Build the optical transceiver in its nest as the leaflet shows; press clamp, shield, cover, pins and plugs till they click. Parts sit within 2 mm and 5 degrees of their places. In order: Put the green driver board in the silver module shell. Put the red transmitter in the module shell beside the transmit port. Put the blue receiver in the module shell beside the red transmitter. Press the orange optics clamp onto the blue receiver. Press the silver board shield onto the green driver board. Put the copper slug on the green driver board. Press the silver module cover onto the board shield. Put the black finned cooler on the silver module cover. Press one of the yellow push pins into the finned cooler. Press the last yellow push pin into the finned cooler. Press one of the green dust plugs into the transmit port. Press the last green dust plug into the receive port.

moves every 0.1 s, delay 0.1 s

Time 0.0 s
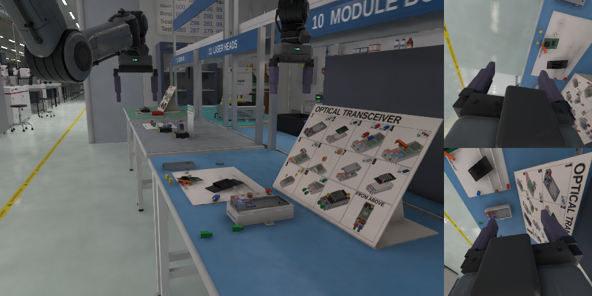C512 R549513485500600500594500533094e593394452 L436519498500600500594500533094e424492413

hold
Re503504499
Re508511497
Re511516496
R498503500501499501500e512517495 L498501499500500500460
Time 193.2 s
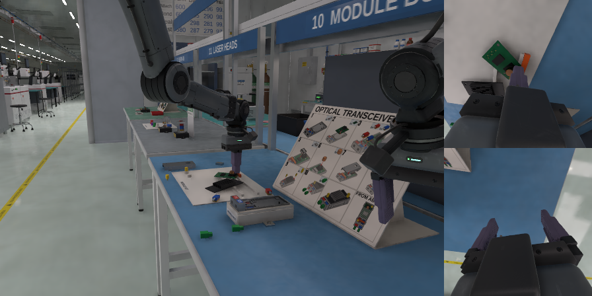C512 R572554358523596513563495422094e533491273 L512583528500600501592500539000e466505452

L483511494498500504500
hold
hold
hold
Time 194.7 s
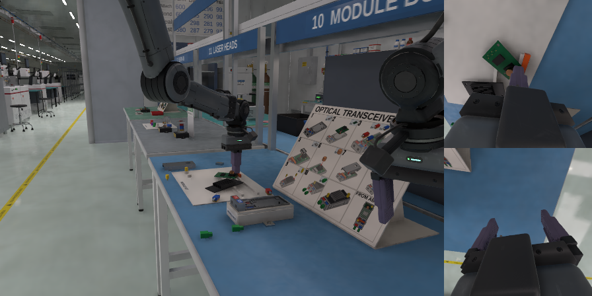C512 R572554358523596513563496422094e533491273 L512583528499600501592500539000e466505453

hold
hold
hold
hold
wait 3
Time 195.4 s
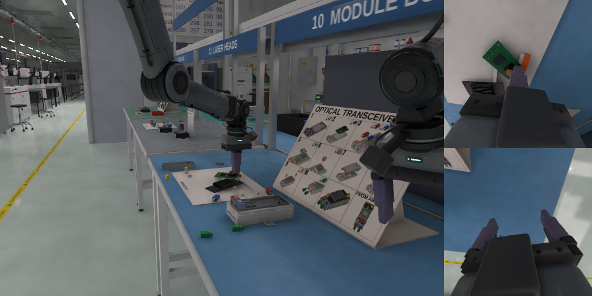C512 R572554358523596513563495422094e533491273 L512583528499600501592500539000e466505453

hold
hold
hold
hold
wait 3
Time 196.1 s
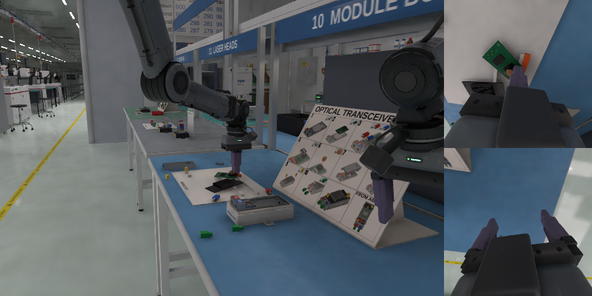C512 R572554358523596513563495422094e533491273 L512583528499600501592500539000e465505453

hold
hold
hold
hold
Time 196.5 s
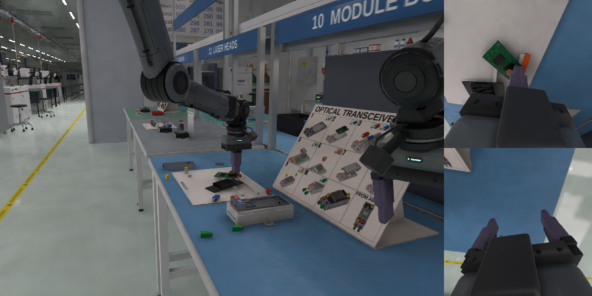C512 R572554358523596513563495422094e533491273 L512583528499600501592501539000e465505453

hold
hold
hold
hold
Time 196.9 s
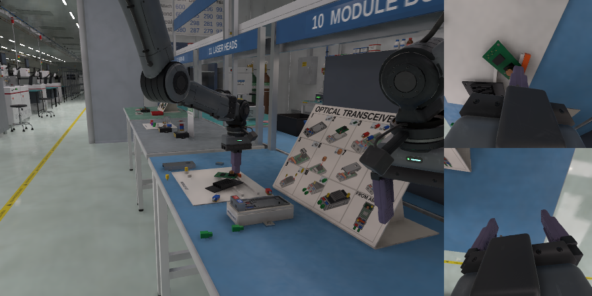C512 R572554358523596513563495422094e533491273 L512583528499600501592500539000e465505453

hold
hold
hold
hold
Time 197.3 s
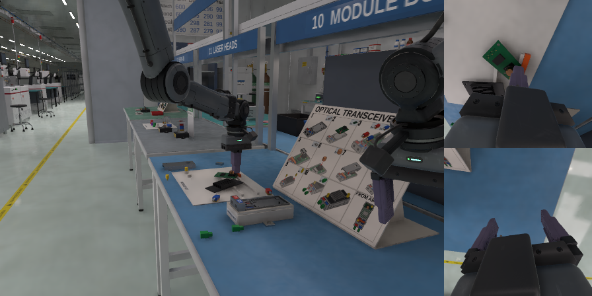C512 R572554358523596513563496422094e533491273 L512583528499600501592500539000e466505453

hold
hold
L483511493
L483511492
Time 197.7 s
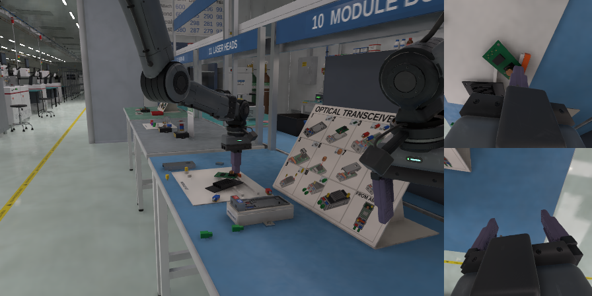C512 R572554358523596513563496422094e533491273 L512583528499600501592500539000e466505452

L483511491
L482512490
L482512489497499505500
L482513488
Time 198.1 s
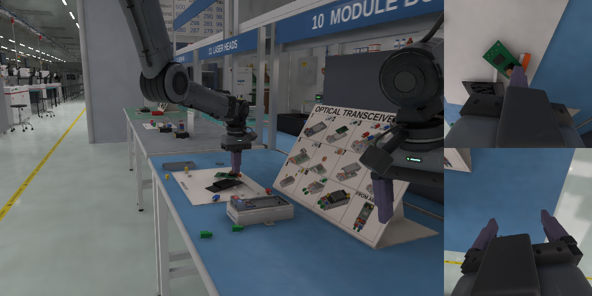C512 R572554358523596513563496422094e533491273 L512583528499600501592500539000e465505452

hold
hold
L482513489
hold
